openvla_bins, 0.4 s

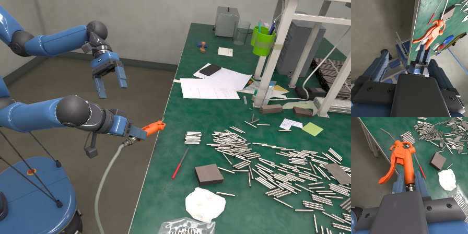R -115 55 731, 60 31 74, 76 5 -64, 25. L -219 -93 812, 28 95 -12, 83 -30 -46, 92. Camera 641, 7 -79 -61

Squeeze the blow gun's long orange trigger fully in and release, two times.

186 165 104 149 191 199 0 128 128 128 128 128 128 249
